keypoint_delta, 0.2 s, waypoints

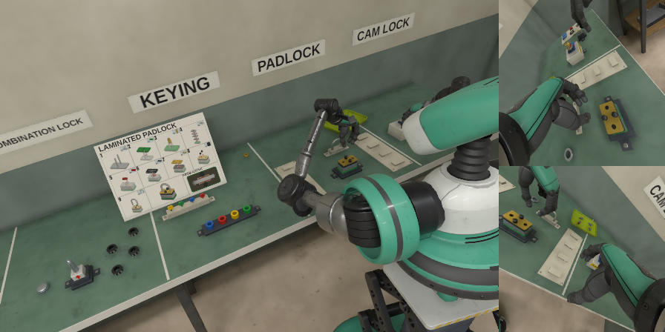R 517 680 955, 1 100 0, -40 0 92, 82, tips 15 -2 124, 24 95 125, 7 95 125, -10 40 66, -22 39 59. L 290 731 1000, 0 100 -1, -83 -1 -55, 21, tips 15 -29 124, 24 -65 125, 6 -65 125, -10 -40 66, -21 -39 59. Camera 1701, -8 62 78, 99 13 0

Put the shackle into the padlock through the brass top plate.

R500500500499500505502500496t500500500i500500500m500500500r500499499l501501499 L497499509502501494500501511t500500500i500499500m500501500r500499499l500500500
